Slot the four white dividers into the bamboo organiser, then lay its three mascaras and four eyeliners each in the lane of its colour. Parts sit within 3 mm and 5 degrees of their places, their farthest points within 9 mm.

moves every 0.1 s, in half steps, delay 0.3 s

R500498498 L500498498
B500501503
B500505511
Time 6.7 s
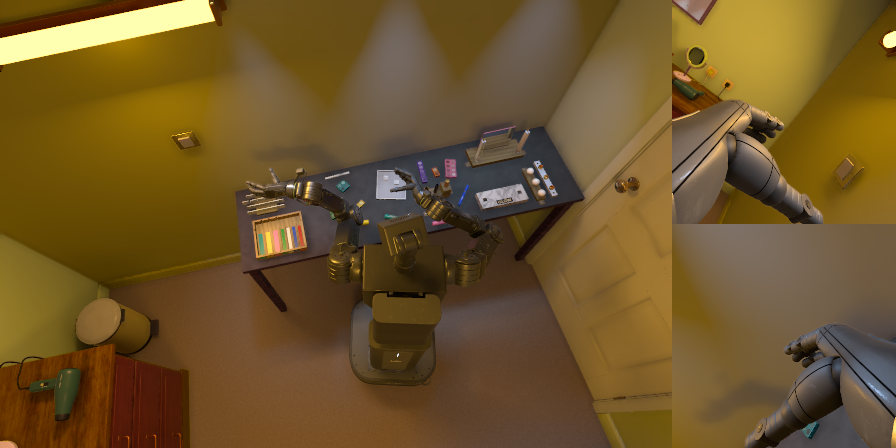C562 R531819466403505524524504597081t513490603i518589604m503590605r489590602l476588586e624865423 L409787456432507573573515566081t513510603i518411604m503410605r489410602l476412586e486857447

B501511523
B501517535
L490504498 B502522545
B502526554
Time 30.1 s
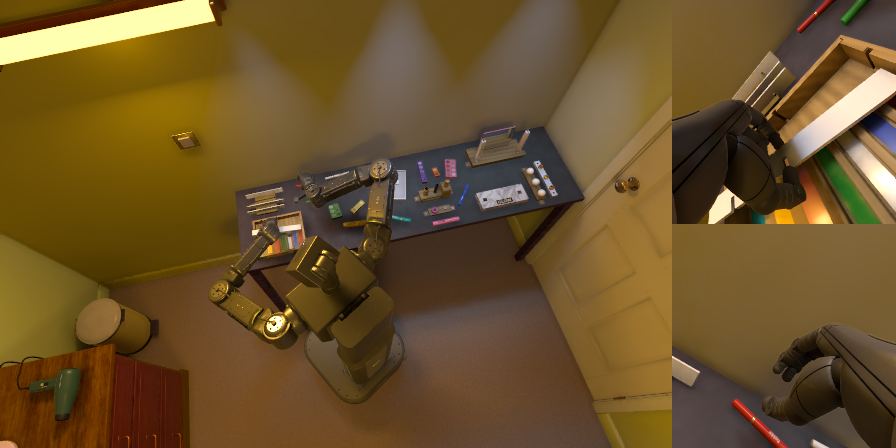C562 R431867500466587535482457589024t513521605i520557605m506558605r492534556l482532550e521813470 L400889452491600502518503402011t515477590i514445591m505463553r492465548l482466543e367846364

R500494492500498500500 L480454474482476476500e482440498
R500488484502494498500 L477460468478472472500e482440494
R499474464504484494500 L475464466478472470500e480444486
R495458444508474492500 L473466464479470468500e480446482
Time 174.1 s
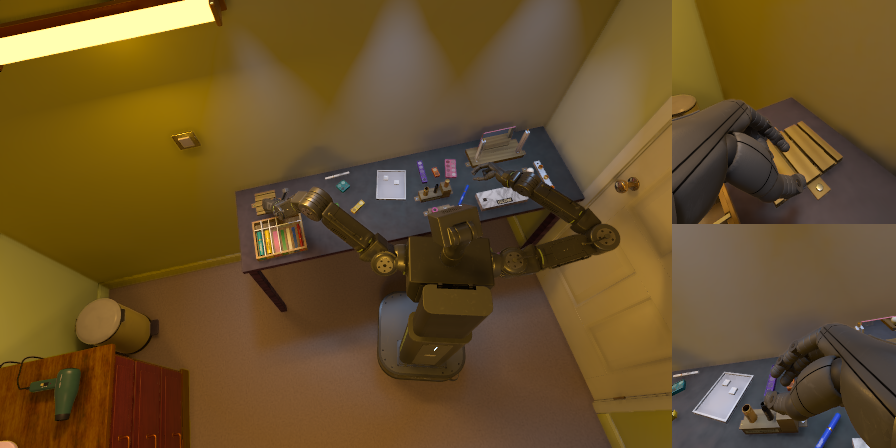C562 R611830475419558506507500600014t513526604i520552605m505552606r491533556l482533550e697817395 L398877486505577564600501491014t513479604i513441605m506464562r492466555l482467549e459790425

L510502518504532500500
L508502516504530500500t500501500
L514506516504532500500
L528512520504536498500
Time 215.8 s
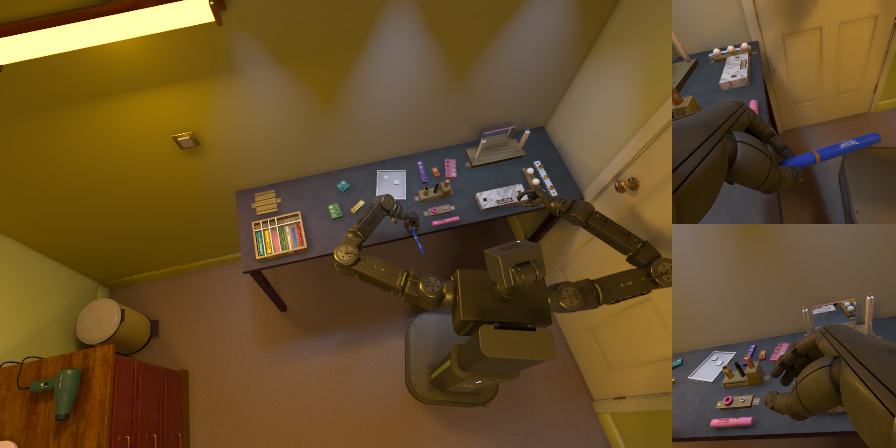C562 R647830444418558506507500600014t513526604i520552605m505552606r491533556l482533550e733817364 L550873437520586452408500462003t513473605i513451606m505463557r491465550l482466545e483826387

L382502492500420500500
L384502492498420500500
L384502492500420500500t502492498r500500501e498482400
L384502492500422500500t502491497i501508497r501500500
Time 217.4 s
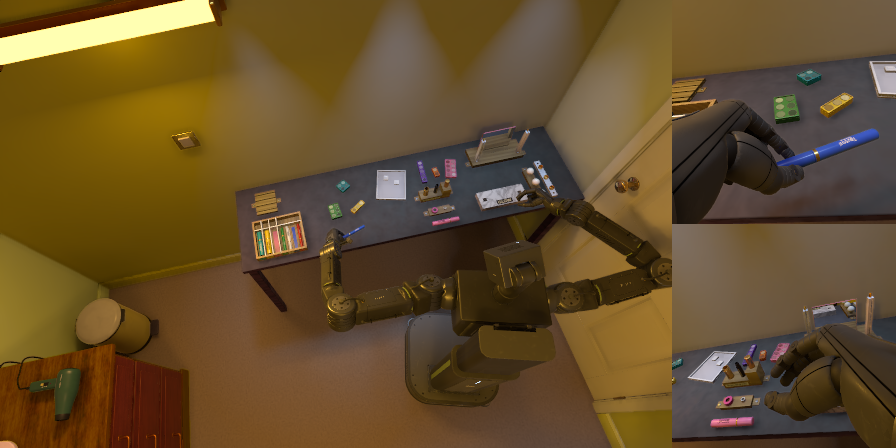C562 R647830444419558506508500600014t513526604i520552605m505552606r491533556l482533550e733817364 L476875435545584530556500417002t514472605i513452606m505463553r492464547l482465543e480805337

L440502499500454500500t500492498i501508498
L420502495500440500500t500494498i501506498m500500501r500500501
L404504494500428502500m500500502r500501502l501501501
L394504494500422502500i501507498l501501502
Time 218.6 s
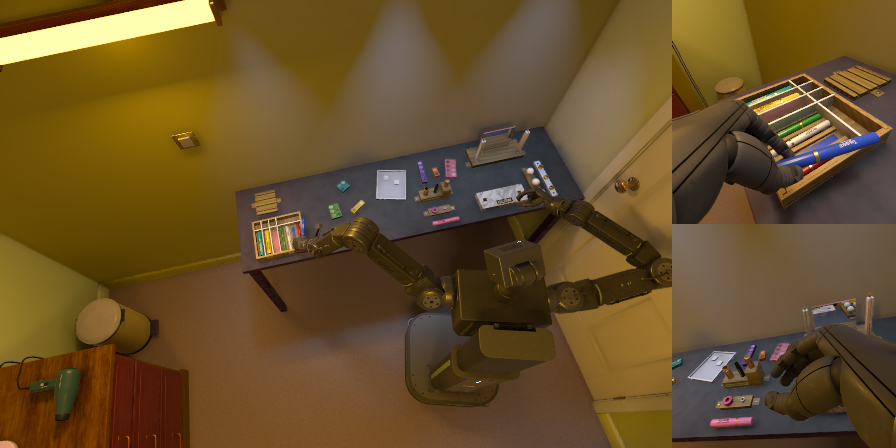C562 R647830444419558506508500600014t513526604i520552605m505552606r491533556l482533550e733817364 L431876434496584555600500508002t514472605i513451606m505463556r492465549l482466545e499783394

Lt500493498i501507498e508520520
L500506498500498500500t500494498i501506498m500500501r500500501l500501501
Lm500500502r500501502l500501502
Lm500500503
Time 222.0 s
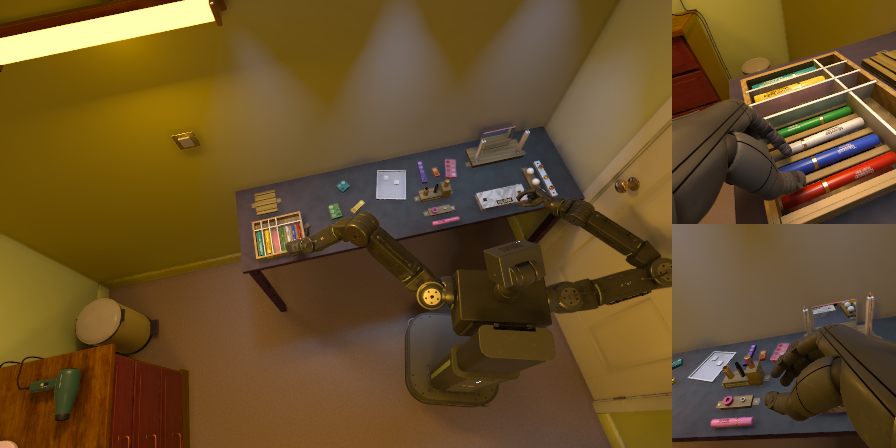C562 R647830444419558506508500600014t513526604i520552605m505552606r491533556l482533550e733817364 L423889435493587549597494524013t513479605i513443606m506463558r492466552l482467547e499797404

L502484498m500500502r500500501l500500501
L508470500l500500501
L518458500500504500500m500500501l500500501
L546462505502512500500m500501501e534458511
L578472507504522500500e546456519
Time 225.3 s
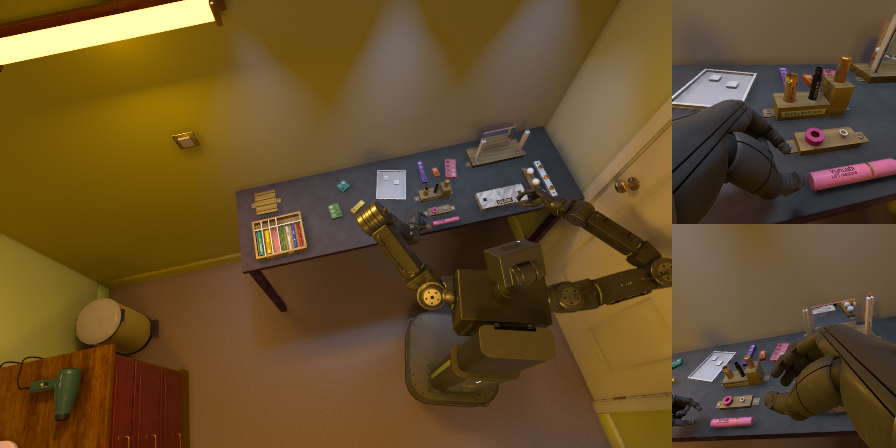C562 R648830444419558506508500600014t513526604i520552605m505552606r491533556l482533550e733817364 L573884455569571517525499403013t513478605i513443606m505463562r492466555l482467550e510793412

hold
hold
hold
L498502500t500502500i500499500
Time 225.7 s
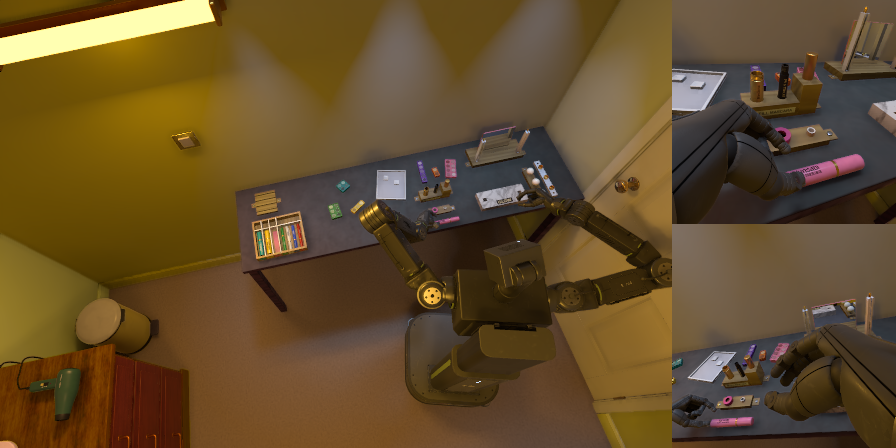C562 R647830444419558506508500600014t513526604i520552605m505552606r491533556l482533550e733817364 L579884456571569514519500402013t513478605i513443606m505463562r492466555l482467550e511795414

L498506500502500500500t500505500i500496500
L498518498
L500530498
L500540498
L500540498
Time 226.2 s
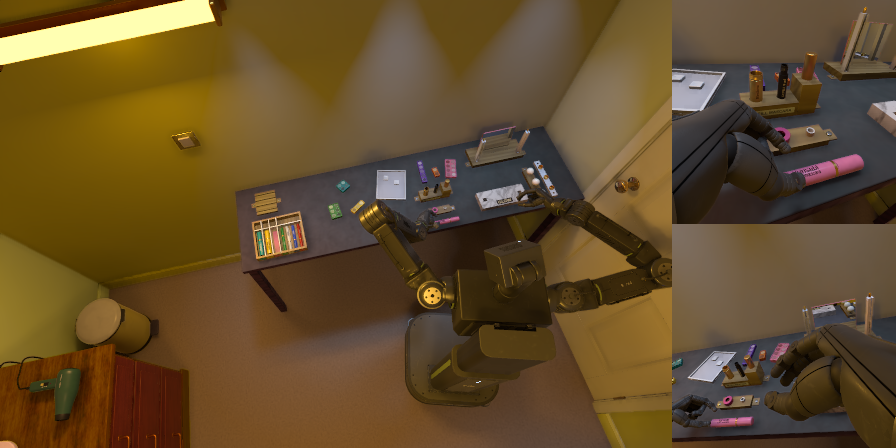C562 R647830444419558506508500600014t513526604i520552605m505552606r491533556l482533550e733817364 L579885456571569514519500402016t512481605i513441606m505463562r492466555l482467550e511797414

L498532498
L498520498
hold
hold
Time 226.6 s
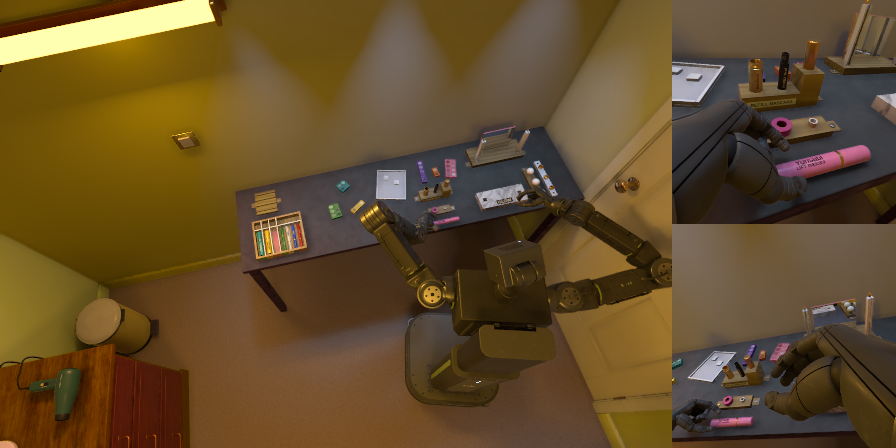C562 R647830444419558506508500600014t513526604i520552605m505552606r491533556l482533550e733817364 L579891456571569514519500402019t512483605i513439606m505463562r492466555l482467550e511802417

hold
L500500498
hold
hold
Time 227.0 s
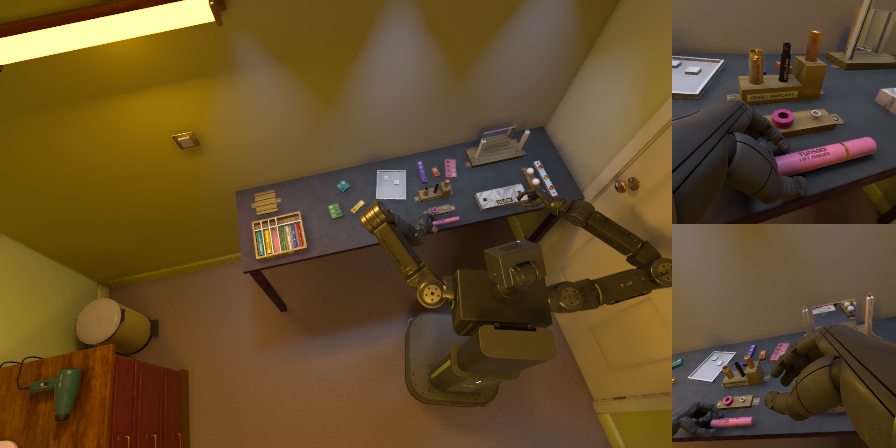C562 R647830444419558506508500600014t513526604i520552605m505552606r491533556l482533550e733817364 L579893456571569514519500402019t512483605i513439606m505463562r492466555l482467550e511803417

Lt500494500i500507500
hold
Lt500494500i500507500
Lt500495500i500508500
Lt500495500i501508500
Lt500499500i500504499
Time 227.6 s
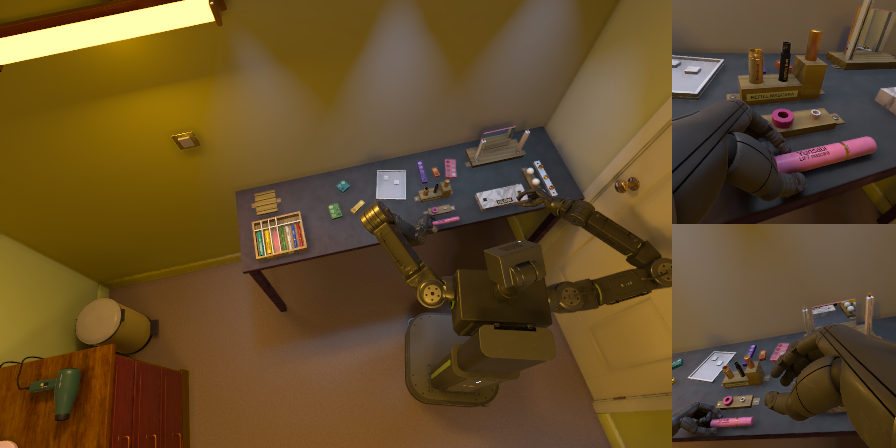C562 R647830444419558506508500600014t513526604i520552605m505552606r491533556l482533550e733817364 L579893456571569514519500402011t513478605i513445606m505463562r492466555l482467550e512803417

Lt500494498i501507497m500500499r500500499
Lt501489496i502511495m500500497r500500497l500500498
Lt501487496l501500498
Li502511497
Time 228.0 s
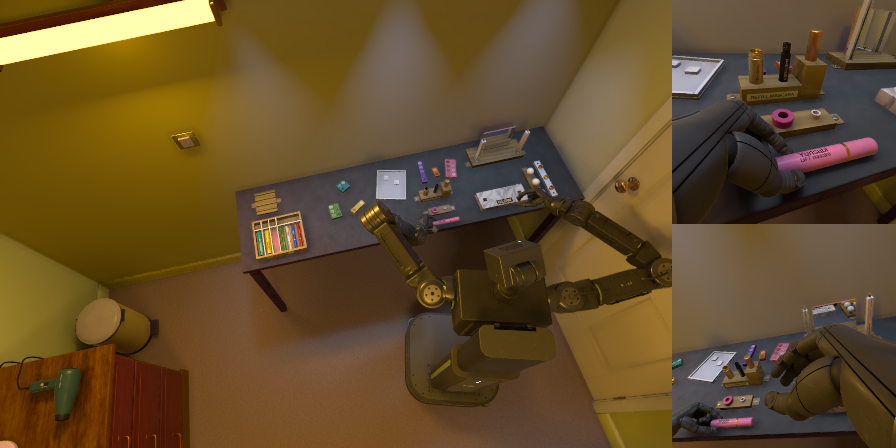C562 R647830444419558506508500600014t513526604i520552605m505552606r491533556l482533550e733817364 L579893456571569514519500402009t512478605i513448606m505463562r492466555l482467550e511803417

L498496498m500500497r500500498l501499498
L498492498r500500498
L500478498i501512496r500500498l500500498
L500462498m500500497r500500498l500500498
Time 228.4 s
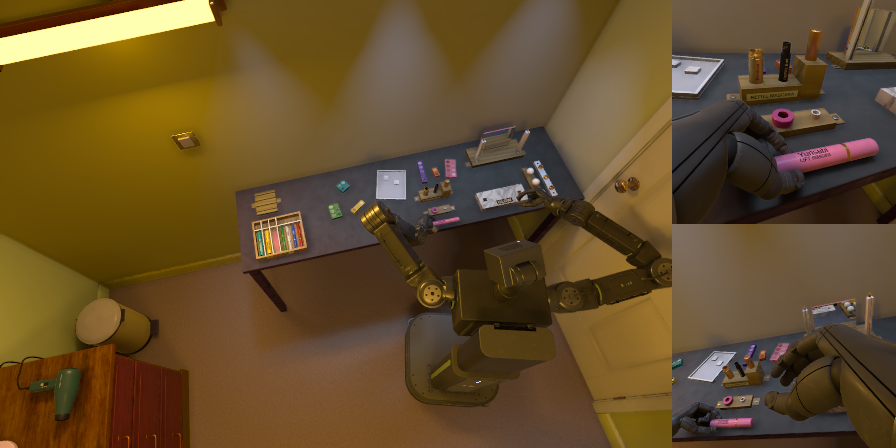C562 R647830444419558506508500600014t513526604i520552605m505552606r491533556l482533550e733817364 L579893456571569514519500402008t512476604i514448606m505463560r492467553l483467548e512803417

L496446498
L490438498500498500500t502489497r500500498l500500498
L470444494500494500500m500500498r500499498
L440458489500486500500
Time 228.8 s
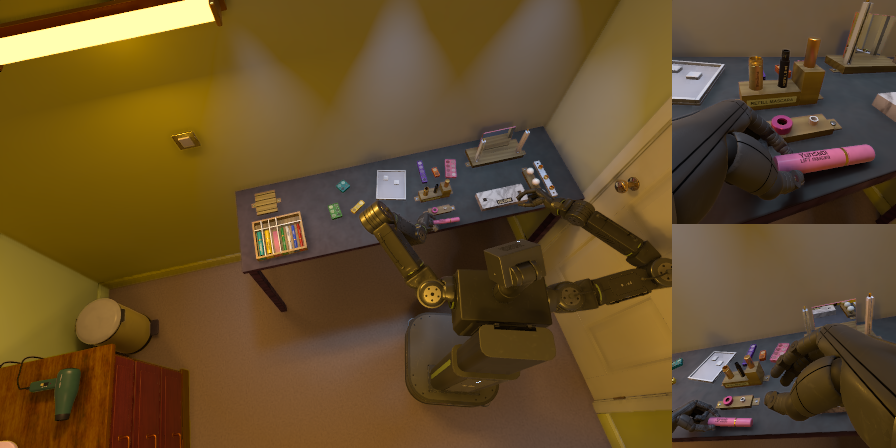C562 R647830444418558506508500600014t513526604i520552605m505552606r491533556l482533550e733817364 L579888456571569514519500402008t512476604i513449606m505463556r492467550l482467545e511799415

L408474484500478500500
L384486480500472500500m500500498r499499499l500499499
L370492476500468500500
L364494476500464500500
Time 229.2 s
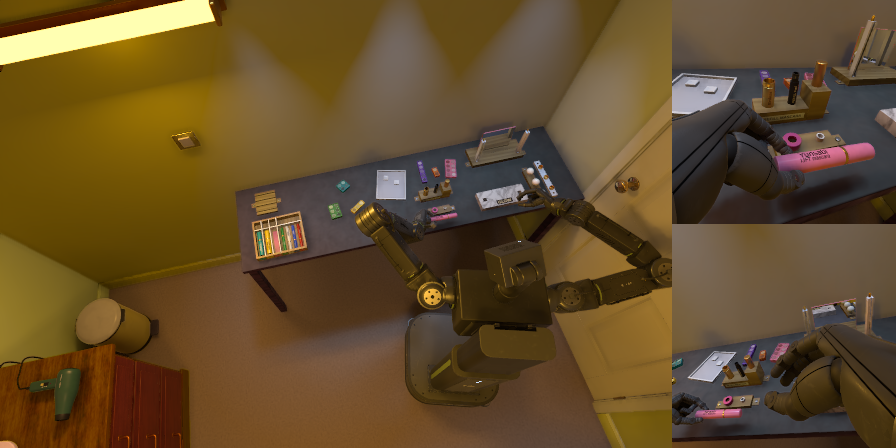C562 R648830444418558506507500600014t513526604i520552605m505552606r491533556l482533550e733817364 L573881455570569517524500403008t513476604i513449606m505463554r492466548l482467544e508793410

L362494474500462500500
L362494476500462500500
L362496474500462500500e465484417
L362496476500462500500
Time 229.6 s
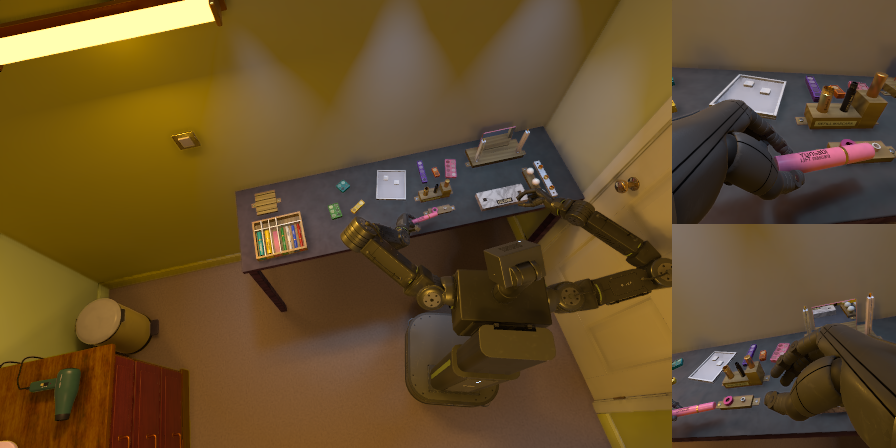C562 R647830444418558506507500600014t513526604i520552605m505552606r491533556l482533550e733817364 L552879452566569530541500409008t513476604i513449606m505463552r491465547l482466543e495792396

L360496476500462502500
L360494476500462502500
L358494476500462502500
L358492476500462500500
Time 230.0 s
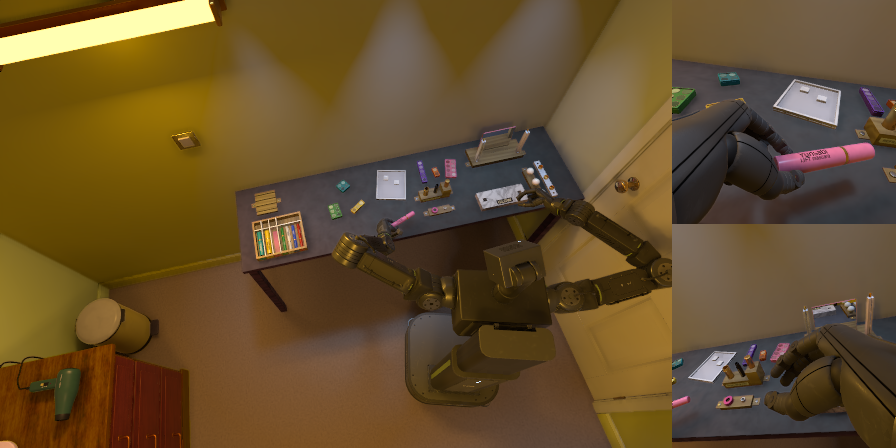C562 R647830444418558506507500600014t513526604i520552605m505552606r491533556l482533550e733817364 L530878449559569543559500419008t513476604i513449606m505463552r491465547l482466543e488790382

L358492476500462500500
L358494476500462502500
L358494476500462502500
L358492476500460502500
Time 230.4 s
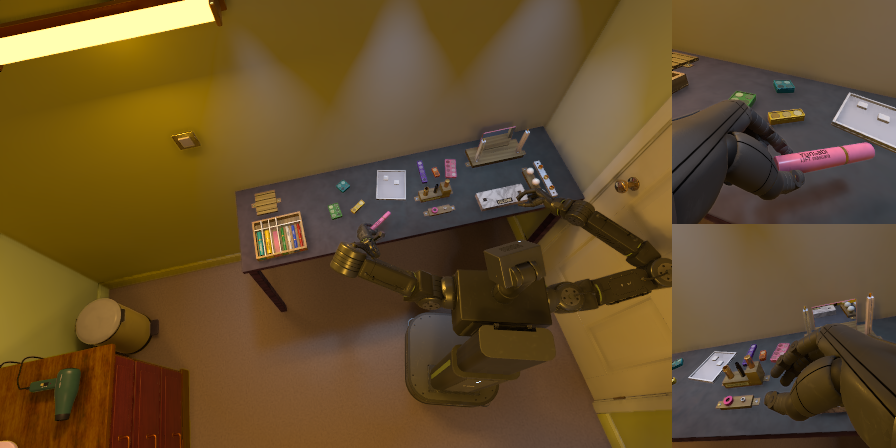C562 R647830444418558506507500600014t513526604i520552605m505552606r491533556l482533550e733817364 L507878445549569554574500433008t513476604i513449606m505463552r491465547l482466543e487786372

L358492476500460502500
L360492476500460502500
L360492476500462502500
L358492478500462502500
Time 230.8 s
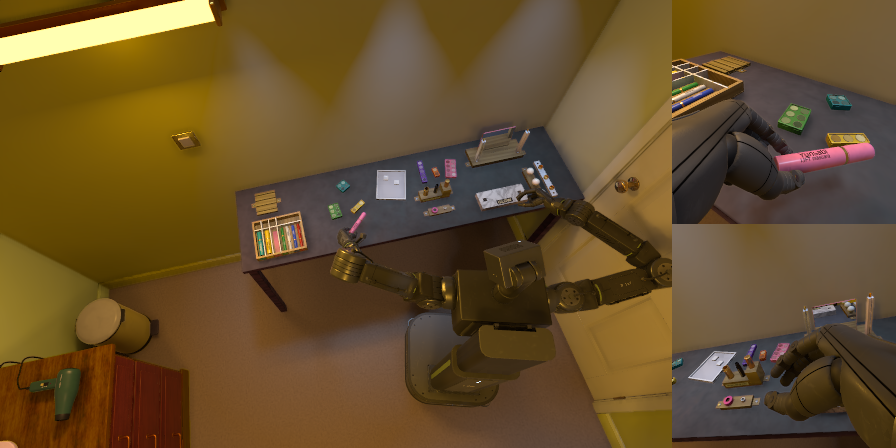C562 R647830444419558506507500600014t513526604i520552605m505552606r491533556l482533550e733817364 L484877442536569563587500450008t513476604i513449606m505463552r491465547l482466543e487784366

L358492478500462502500
L358490478500462502500
L360490476500460502500
L360490476500460502500e496514522
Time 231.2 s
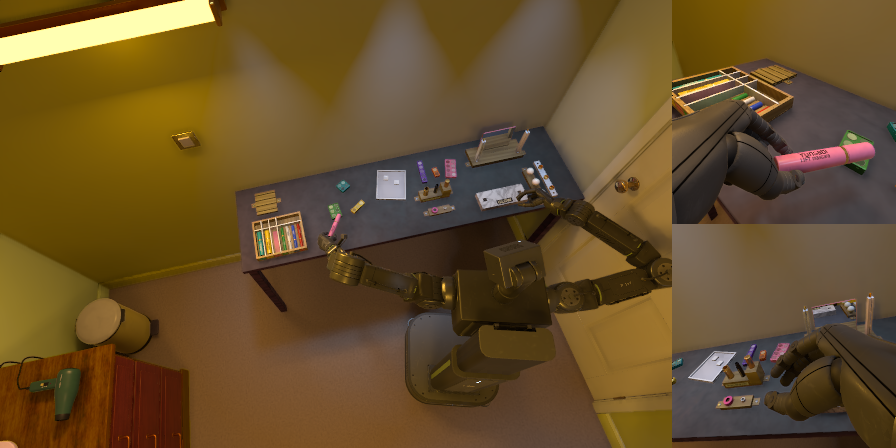C562 R647830444419558506507500600014t513526604i520552605m505552606r491533556l482533550e733817364 L461876438522569569595500469008t513476604i513449606m505463552r491465547l482466543e486784364

L360490478500460502500e497518540
L360490478500462502500e501520554
L362490480500462502500e501528566
L364490480500462502500e499536562
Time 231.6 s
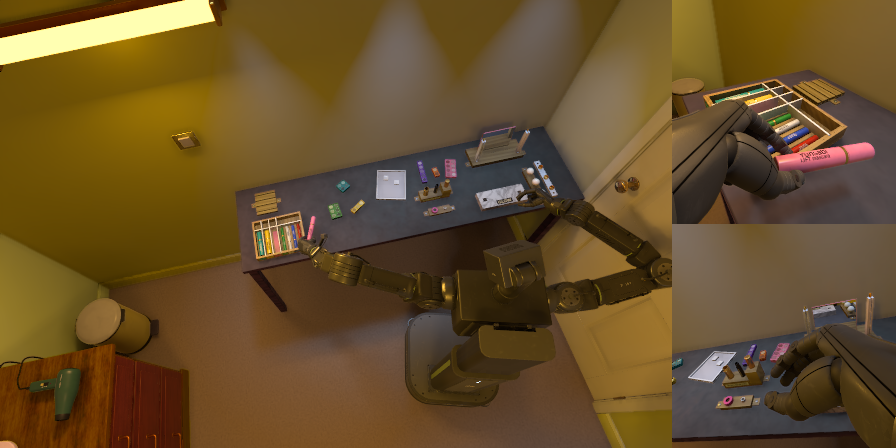C562 R647830444419558506508500600014t513526604i520552605m505552606r491533556l482533550e733817364 L438875435508569572599500490008t513476604i513449606m505463552r491465547l482466543e485787365

L376492480500466502500e497542558
L396498484500472502500e495546544
L426508487500482502500e495546536
L458522491
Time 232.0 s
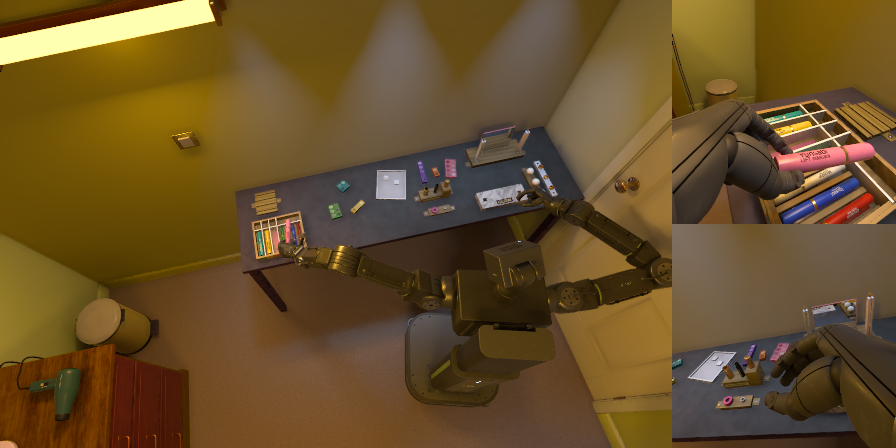C562 R647830444419558506508500600014t513526604i520552605m505552606r491533556l482533550e733817364 L415875432493570571599499510008t513476604i513449606m505463552r491465547l482466543e485791373

L480528496502494502500
L494524498
L498516498
hold
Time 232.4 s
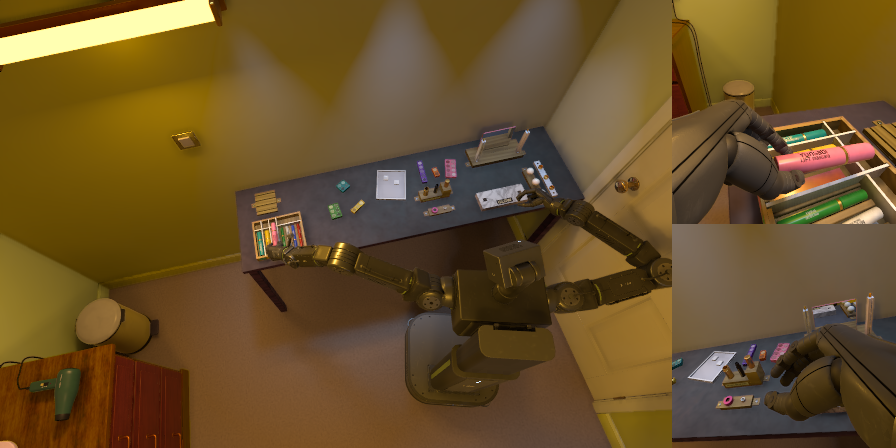C562 R647830444419558506508500600014t513526604i520552605m505552606r491533556l482533550e733817364 L403877430486570570598500520008t513476604i513449606m505463552r491465547l482466543e483799378

hold
hold
hold
hold
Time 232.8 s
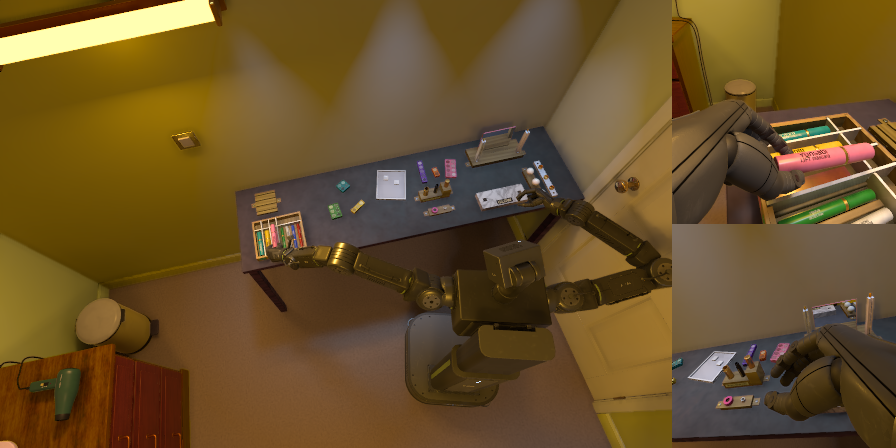C562 R647830444419558506508500600014t513526604i520552605m505552606r491533556l482533550e733817364 L403880430485569571598500521008t513476604i513449606m505463552r491465547l482466543e483802380

hold
L502496498
hold
L504496498
hold
L502496498
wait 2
L502498498498500500500
L500500498496500500500
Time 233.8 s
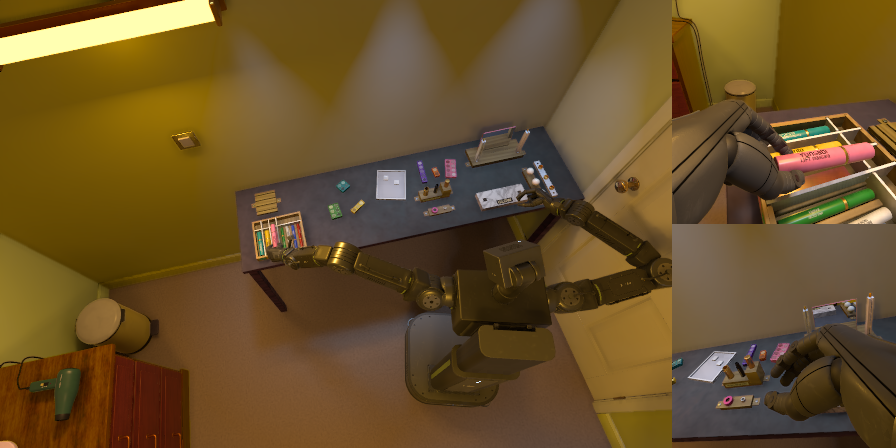C562 R647830444419558506508500600014t513526604i520552605m505552606r491533556l482533550e733817364 L403880430485569571598500521008t513476604i513449606m505463552r491465547l482466543e483802380

L500504498492498500500
L500510498488498498500
L500514500486498496500
L500514502482498496500
L500514504482500496500e509512532
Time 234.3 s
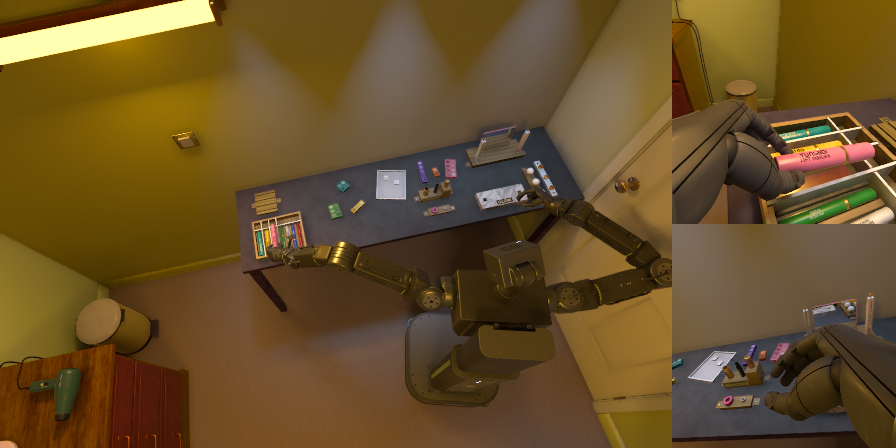C562 R647830444419558506508500600014t513526604i520552605m505552606r491533556l482533550e733817364 L403880430485571569598500521008t513476604i513449606m505463552r491465547l482466543e483802381

L500514506484500498500
L500510504488500498500
L500506502
L502502500496500500500
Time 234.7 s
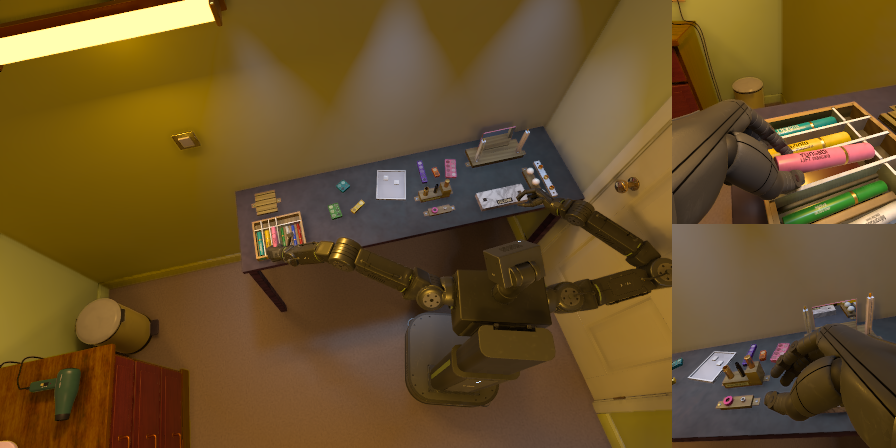C562 R647830444419558506508500600014t513526604i520552605m505552606r491533556l482533550e733817364 L402884430486578561598500522008t513476604i513449606m505463552r491465547l482466543e485804386

L502500498498500500500
hold
hold
hold
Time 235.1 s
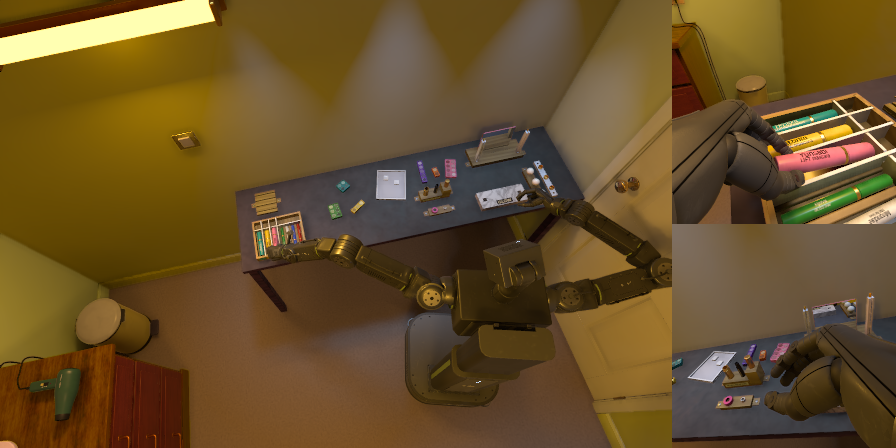C562 R647830444419558506508500600014t513526604i520552605m505552606r491533556l482533550e733817364 L402885431487580558598500522008t513476604i513449606m505463552r491465547l482466543e485805387

Lt500494499i501506499r500499500
Lt501500500i500501500r500500499
Lt500501500i500499500r500501500
Lt500502500i500499500r500501500
Lt500502500i500498500
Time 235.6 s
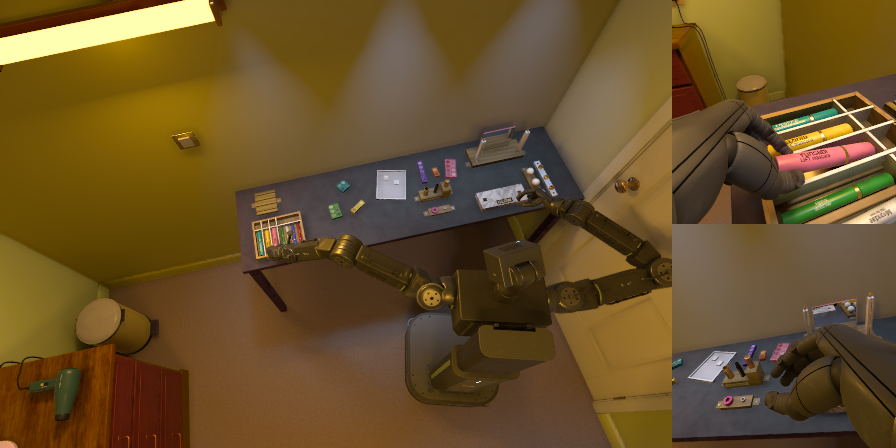C562 R647830444419558506508500600014t513526604i520552605m505552606r491533556l482533550e733817364 L402885431487581558598500522009t513477604i513448606m505463552r491465547l482466543e485805388

Lt500503500i500497500r500499500
Lt500505500i500492499m500501504r500500502l500501503
Lt500503500i500493499r500500504
Lt500501500i500495499m500501507l500501505
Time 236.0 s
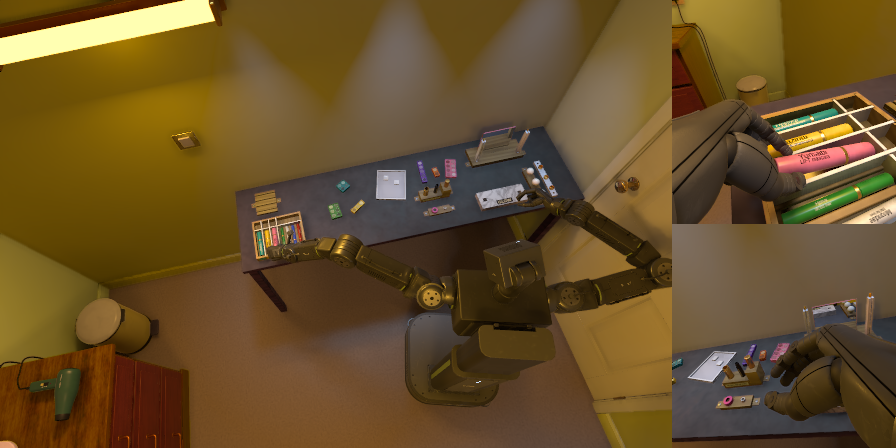C562 R647830444419558506508500600014t513526604i520552605m505552606r491533556l482533550e733817364 L402885431487581558598500522012t513479605i513446606m505463552r492466547l482466543e485805388

Li500499500m500500505
L500494498m500500505r500500502l501500503
L500488498m500500502
L508474496m500500502r500500502
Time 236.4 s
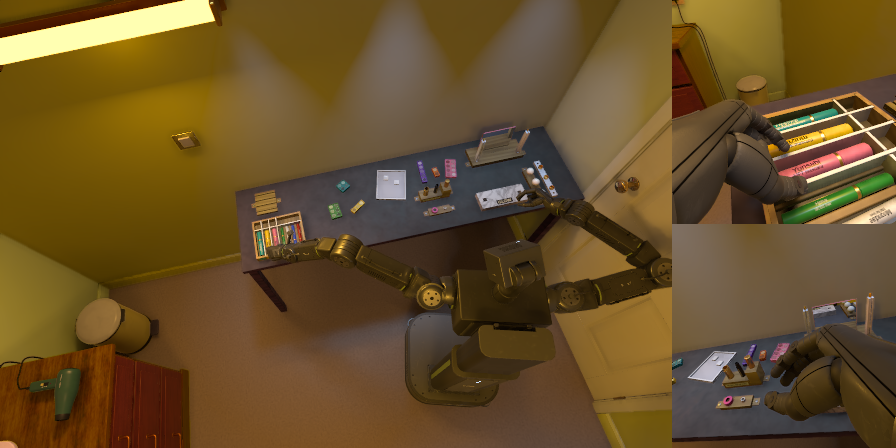C562 R647830444419558506508500600014t513526604i520552605m505552606r491533556l482533550e733817364 L402885431487581558597500522018t513482605i513439605m505464559r492466551l482467548e485805388

L522456494504500500500l500500501e518454510
L546442489508502502500r500500502
L572432479514502502500
L592428472518502504500
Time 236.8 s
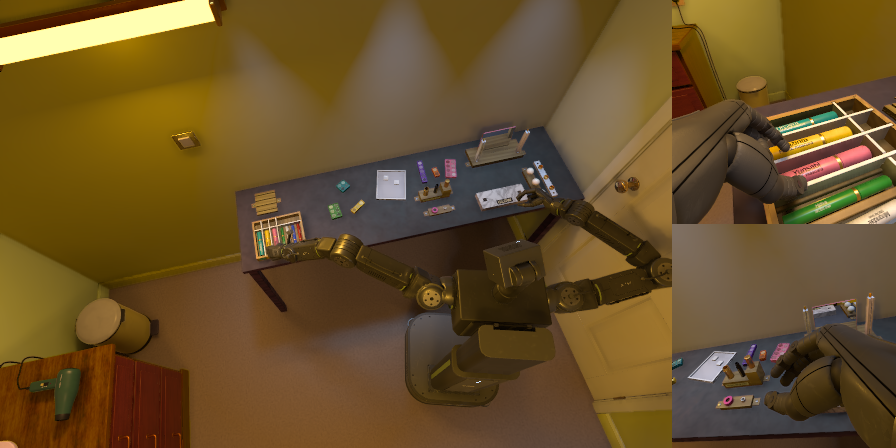C562 R647830444419558506508500600014t513526604i520552605m505552606r491533556l482533550e733817364 L403883431487581558598500522018t513482605i513440605m505464561r492466553l482467549e485804387

L599430466520500504500r500500501
L587440469518500502500
L562458477r500501501
L536476487508500500500
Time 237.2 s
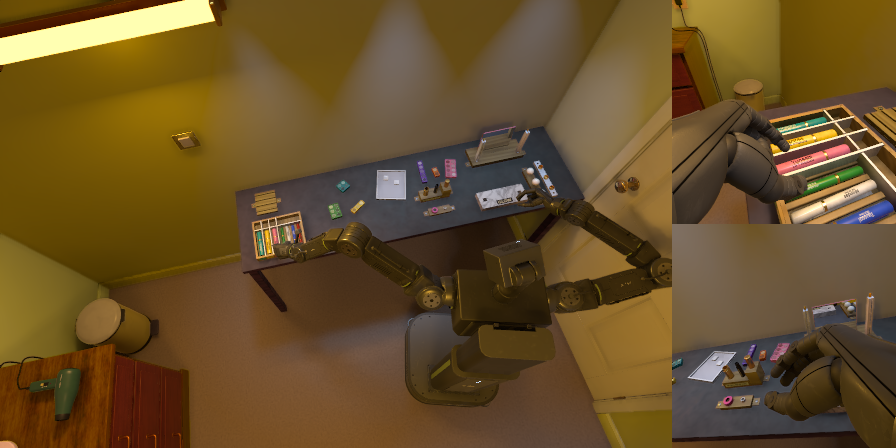C562 R647830444419558506508500600014t513526604i520552605m505552606r491533556l482533550e733817364 L416871427486575565598501521018t513482605i513440605m505464562r492466555l482467550e495786392

hold
hold
hold
L502498498
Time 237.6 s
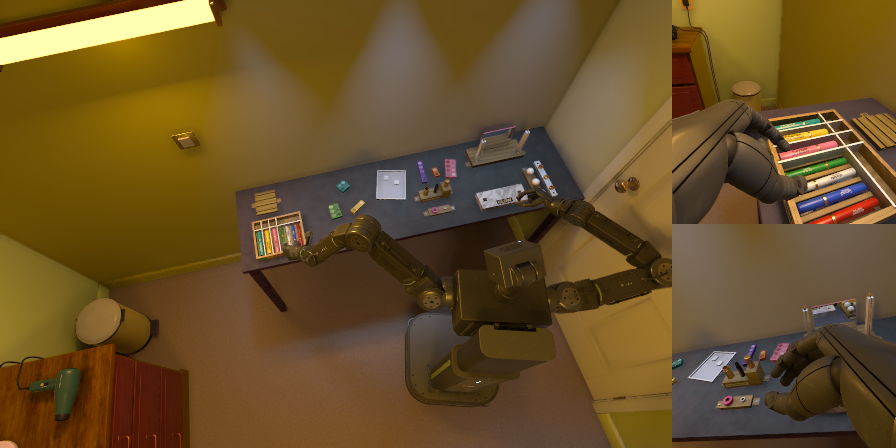C562 R647830444419558506508500600014t513526604i520552605m505552606r491533556l482533550e733817364 L424866425485571569598500522018t513482605i513440605m505464562r492467556l482467550e500779392

hold
hold
hold
hold
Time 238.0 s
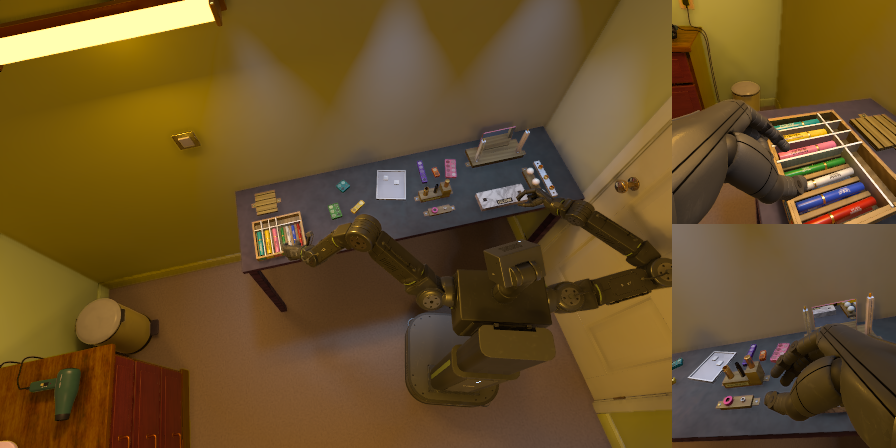C562 R647830444419558506508500600014t513526604i520552605m505552606r491533556l482533550e733817364 L424866425485571569598500521018t513482605i513440605m505464562r492467556l482467550e500779392

hold
hold
hold
hold
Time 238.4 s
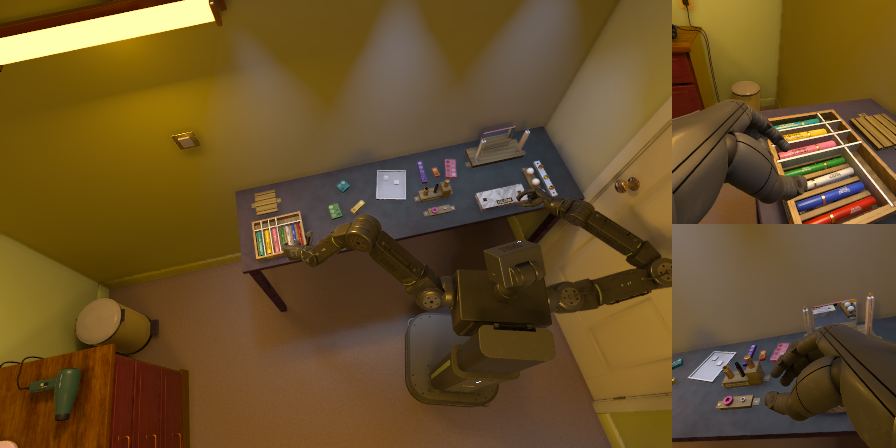C562 R647830444419558506508500600014t513526604i520552605m505552606r491533556l482533550e733817364 L424866425485571569598500521018t513482605i513440605m505464562r492467556l482467550e500779392

done
